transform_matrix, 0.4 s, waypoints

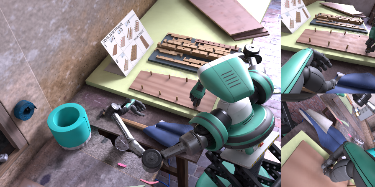R 365 -14 73, 15 12 -98, -32 95 6, 0, tips 14 39 124, 23 45 124, 6 55 126, -10 41 59, -22 40 54. L 499 295 172, -48 -46 -75, -70 71 1, 31, tips 15 -24 124, 22 -70 126, 4 -70 125, -13 -71 121, -27 -72 109. Base. Camera -406 944 1445, 57 -41 -71, -68 -73 -12
right matrix: -0.935 -0.318 0.155 0.365 -0.303 0.946 0.116 -0.014 -0.183 0.061 -0.981 0.073; gripper: 0.000; thumb: 0.014 0.039 0.124; index: 0.023 0.045 0.124; middle: 0.006 0.055 0.126; ring: -0.010 0.041 0.059; little: -0.022 0.040 0.054
left matrix: -0.529 -0.702 -0.477 0.499 -0.530 0.712 -0.460 0.295 0.663 0.010 -0.749 0.172; gripper: 0.031; thumb: 0.015 -0.024 0.124; index: 0.022 -0.070 0.126; middle: 0.004 -0.070 0.125; ring: -0.013 -0.071 0.121; little: -0.027 -0.072 0.109
base: 0.000 0.000 0.000

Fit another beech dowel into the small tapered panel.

right matrix: -0.935 -0.319 0.155 0.365 -0.303 0.946 0.116 -0.014 -0.183 0.061 -0.981 0.068; thumb: 0.016 0.044 0.123; index: 0.024 0.047 0.124; middle: 0.006 0.050 0.124; little: -0.021 0.040 0.053
left matrix: -0.529 -0.702 -0.477 0.499 -0.530 0.712 -0.460 0.295 0.663 0.009 -0.749 0.172; gripper: 0.032; middle: 0.003 -0.070 0.125; little: -0.027 -0.073 0.109
